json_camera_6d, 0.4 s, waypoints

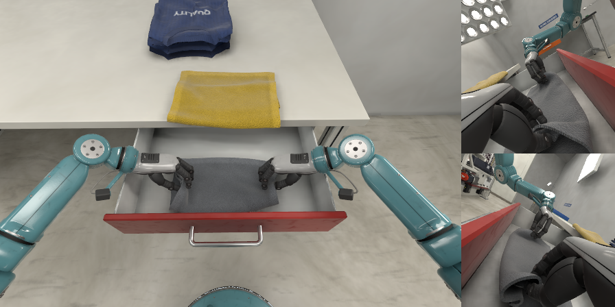R 103 86 586, -36 63 69, -91 -40 -12, 3, tips 14 38 123, 21 56 125, 4 57 125. L -129 85 587, 37 62 69, -90 41 11, 14, tips 15 -32 124, 21 -61 125, 4 -61 125. Base. Head 0 56. Camera 1239, 0 -56 -83
{"right": {"position": [0.103, 0.086, 0.586], "rotation": [-0.201, 0.669, -0.715, -0.909, -0.399, -0.118], "gripper": 0.003, "thumb": [0.014, 0.038, 0.123], "index": [0.021, 0.056, 0.125], "middle": [0.004, 0.057, 0.125]}, "left": {"position": [-0.129, 0.085, 0.587], "rotation": [0.220, 0.665, -0.713, -0.904, 0.414, 0.107], "gripper": 0.014, "thumb": [0.015, -0.032, 0.124], "index": [0.021, -0.061, 0.125], "middle": [0.004, -0.061, 0.125]}, "base": [0.000, 0.000, 0.000], "head": [0.001, 0.979]}

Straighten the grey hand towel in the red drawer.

{"right": {"position": [0.103, 0.086, 0.586], "rotation": [-0.200, 0.669, -0.715, -0.909, -0.399, -0.119], "gripper": 0.000, "thumb": [0.017, 0.050, 0.119], "index": [0.020, 0.046, 0.121], "middle": [0.004, 0.053, 0.124]}, "left": {"position": [-0.127, 0.084, 0.587], "rotation": [0.221, 0.665, -0.713, -0.904, 0.414, 0.107], "gripper": 0.000, "thumb": [0.015, -0.038, 0.124], "index": [0.021, -0.054, 0.125], "middle": [0.004, -0.053, 0.125]}, "base": [0.000, 0.000, 0.000], "head": [0.001, 0.976]}
